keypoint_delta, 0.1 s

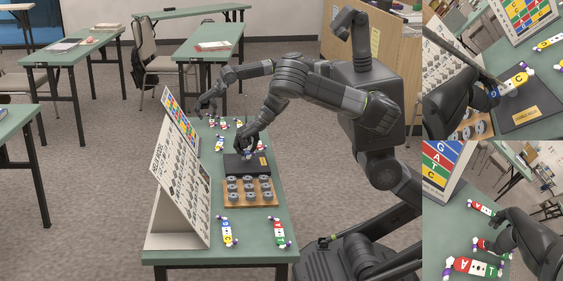R -43 768 1998, 0 100 0, -100 0 6, 37, tips 15 21 124, 24 73 125, 6 73 125, -10 40 66, -21 39 60. L 111 732 1531, 0 100 3, 100 0 4, 21, tips 15 -28 124, 24 -63 125, 6 -64 125, -10 -43 56, -22 -42 51. Base. Camera 821, -1 41 91, 100 3 0

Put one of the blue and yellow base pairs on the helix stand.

R500500500505500500496500500t500500500i500500500m500500500r500500500l501500500 L500521500485501500514501501t502480493i499510497m500509497r500500500l500500500 B500500500
